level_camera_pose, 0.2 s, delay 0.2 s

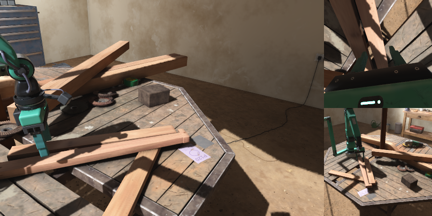R -300 386 564, 9 99 6, 30 3 -95, 63. Camera 469, 2 42 91, 100 -5 0
R425596391509599506530503405063

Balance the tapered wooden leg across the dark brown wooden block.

R425601391
